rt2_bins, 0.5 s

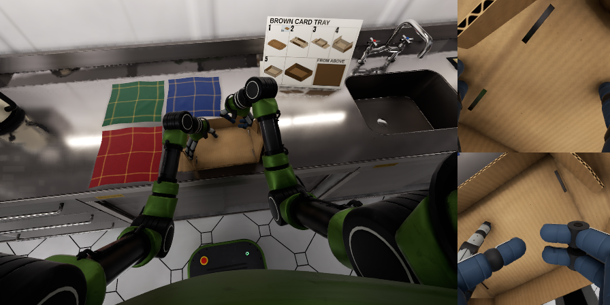R 587 -117 114, 9 -4 -100, -44 -90 -1, 13, tips 0 -16 129, 12 14 131, -12 14 131. L 566 33 16, 0 0 -100, 57 -82 0, 126, tips 0 75 145, 12 -74 147, -12 -74 147. Base. Camera 97 -11 780, 48 -7 -88, -15 -99 0

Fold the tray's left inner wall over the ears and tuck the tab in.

0 128 128 128 128 128 128 229 128 128 128 128 128 128 128 128 128 128 127 127 128 128 128 0 128 128 128 128 128 128 128 127 128 128 128 128
